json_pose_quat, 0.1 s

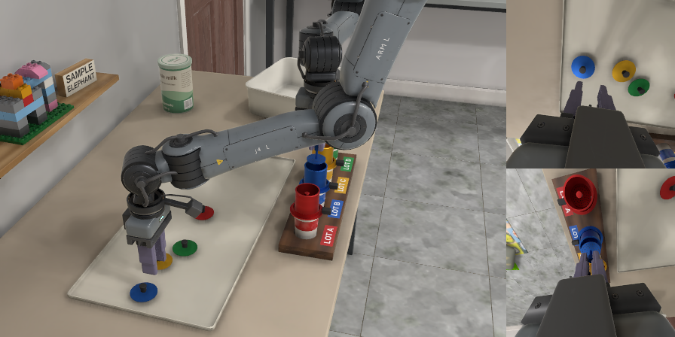R 121 7 190, 0 0 -100, 92 -39 0, 10. L 485 229 77, 0 -1 -100, -39 -92 1, 31. Base. Camera 397 1133 830, -10 -85 -52, -99 12 -1
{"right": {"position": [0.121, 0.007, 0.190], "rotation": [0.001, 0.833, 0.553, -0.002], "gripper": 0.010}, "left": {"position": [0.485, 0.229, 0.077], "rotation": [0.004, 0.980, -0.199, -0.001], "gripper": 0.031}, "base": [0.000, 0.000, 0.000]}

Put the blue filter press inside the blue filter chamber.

{"right": {"position": [0.122, 0.007, 0.190], "rotation": [0.000, 0.833, 0.553, -0.002], "gripper": 0.007}, "left": {"position": [0.507, 0.238, 0.064], "rotation": [0.002, 0.980, -0.198, 0.001]}}
